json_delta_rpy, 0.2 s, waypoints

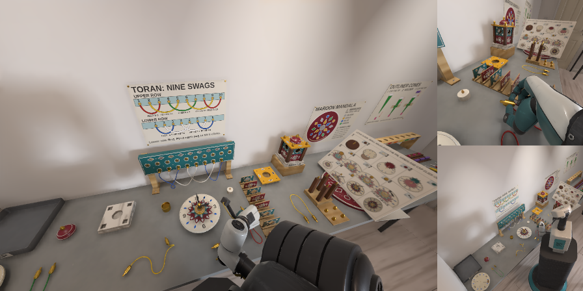R 239 -419 72, 47 -31 -82, -36 -92 14, 1, tips 17 34 106, 18 57 108, 6 44 65, -10 41 57, -21 40 52. Base. Head -45 35. Camera 54 -66 717, 58 -58 -58, -71 -71 0

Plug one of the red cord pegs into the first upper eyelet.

{"arm": {"position": {"x": 3.8, "y": -15.8, "z": 107.7}, "rotation": {"roll": -16.6, "pitch": -0.2, "yaw": -4.0}, "thumb": {"thumb_x": 1.2, "thumb_y": 9.8, "thumb_z": -4.4}, "index": {"index_x": 1.8, "index_y": -9.9, "index_z": -5.5}, "middle": {"middle_x": 0.0, "middle_y": 1.0, "middle_z": -1.8}, "ring": {"ring_x": -0.8, "ring_y": 1.7, "ring_z": -1.2}, "little": {"little_x": -0.1, "little_y": 1.3, "little_z": -0.7}}, "base": {"forward": -0.5, "left": -0.3, "turn_left": 0.0}}
